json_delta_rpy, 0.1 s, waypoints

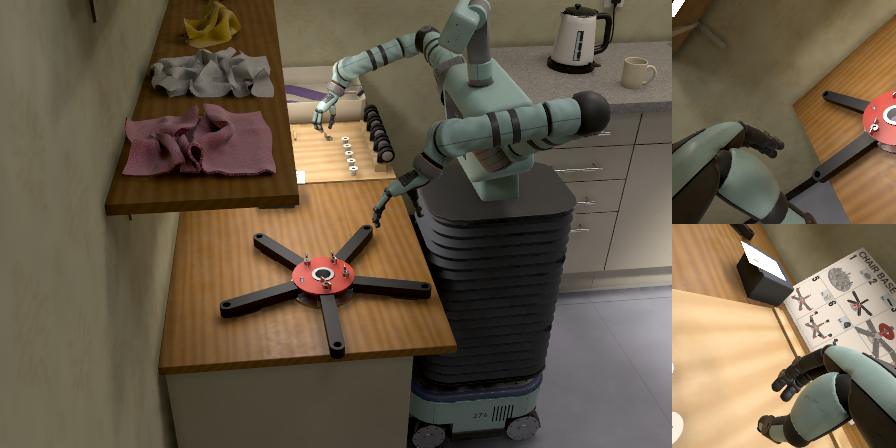R 419 -465 95, 0 0 -100, 87 49 0, 25, tips 13 21 104, 20 58 105, 5 58 105. L 360 470 311, 0 0 -100, -98 -18 0, 81, tips 13 10 103, 18 -89 104, 3 -90 105. Base. Camera 648 1753 1123, -10 -84 -54, -99 12 0

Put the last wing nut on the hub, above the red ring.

{"right": {"position": {"x": -12.7, "y": -52.0, "z": -13.5}, "rotation": {"roll": -0.1, "pitch": 0.2, "yaw": 3.6}, "grip": 0.32, "thumb": {"thumb_x": 0.0, "thumb_y": -1.2, "thumb_z": 0.0}, "index": {"index_x": 0.0, "index_y": -0.2, "index_z": 0.0}, "middle": {"middle_x": 0.4, "middle_y": 1.2, "middle_z": 0.2}}, "left": {"position": {"x": -0.2, "y": -0.5, "z": 0.4}, "rotation": {"roll": -0.4, "pitch": -0.3, "yaw": -0.4}, "thumb": {"thumb_x": 0.0, "thumb_y": -0.1, "thumb_z": 0.0}, "index": {"index_x": 0.0, "index_y": 0.1, "index_z": 0.0}, "middle": {"middle_x": 0.0, "middle_y": 0.1, "middle_z": 0.0}}, "base": {"forward": 0.0, "left": -0.8, "turn_left": 0.0}}
